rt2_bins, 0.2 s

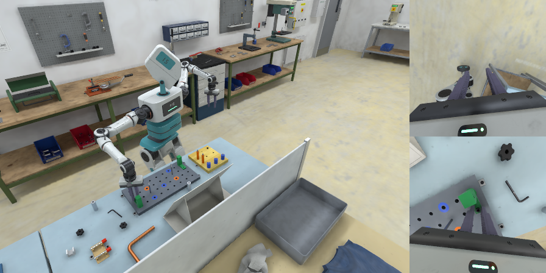R 345 -611 49, 0 0 -100, -76 -65 0, 20. L 202 470 183, 0 0 -100, 98 17 0, 50. Base. Camera 1253 -1160 1147, -47 68 -56, 83 56 -2

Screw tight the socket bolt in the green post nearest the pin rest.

0 128 128 128 128 128 217 216 128 128 128 128 128 128 155 128 128 128
